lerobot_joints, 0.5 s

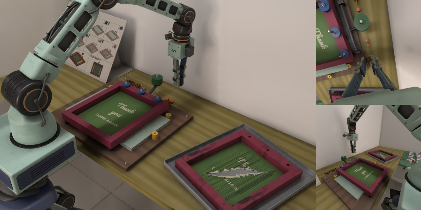R joints 7 43 -9 74 7 63 -106, 617 -132 933, 1 0 -100, 100 -2 1, 17. Torso joints 324. Base. Camera -387 -781 1621, 66 49 -56, 62 -79 3
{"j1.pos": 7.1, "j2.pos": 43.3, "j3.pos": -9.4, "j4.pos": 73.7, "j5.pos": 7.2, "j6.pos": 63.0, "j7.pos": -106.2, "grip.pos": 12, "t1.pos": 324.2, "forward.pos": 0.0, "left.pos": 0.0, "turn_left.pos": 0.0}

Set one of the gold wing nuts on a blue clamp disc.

{"j1.pos": 3.7, "j2.pos": 32.8, "j3.pos": -9.3, "j4.pos": 88.3, "j5.pos": 5.8, "j6.pos": 59.1, "j7.pos": -103.6, "grip.pos": 6, "t1.pos": 324.2, "forward.pos": 0.0, "left.pos": 0.0, "turn_left.pos": 0.0}
